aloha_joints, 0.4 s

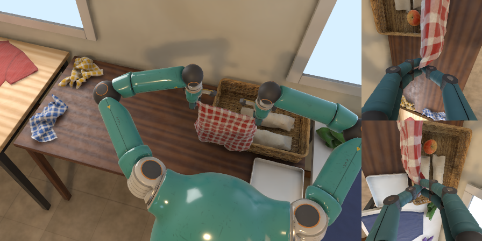R joints 107 51 -66 112 88 -95 81, 453 -65 1076, 31 -1 -95, 95 7 31, 0, tips 0 -8 146, 12 4 146, -12 5 147. L joints 94 70 -54 120 -90 96 -109, 450 188 1080, 30 0 -95, -95 0 -30, 0, tips 0 6 146, 12 -6 147, -12 -5 147. Torso joints 467. Base. Camera -325 37 2050, 56 15 -81, 28 -96 2
[1.635, 1.224, -0.940, 2.098, -1.577, 1.682, -1.903, 0.00, 0.000, 0.006, 0.146, 0.012, -0.006, 0.147, -0.012, -0.005, 0.147, 1.862, 0.885, -1.149, 1.956, 1.537, -1.660, 1.411, 0.00, 0.000, -0.008, 0.146, 0.012, 0.004, 0.146, -0.012, 0.005, 0.147, 0.467, 0.000, 0.000, 0.000]

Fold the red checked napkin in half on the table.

[1.581, 1.218, -0.964, 2.127, -1.609, 1.653, -1.885, 0.00, 0.000, -0.003, 0.142, 0.012, 0.001, 0.144, -0.012, 0.001, 0.145, 1.808, 0.878, -1.168, 1.982, 1.511, -1.632, 1.434, 0.00, 0.000, -0.001, 0.143, 0.012, 0.000, 0.145, -0.012, -0.003, 0.144, 0.467, 0.000, 0.000, 0.000]
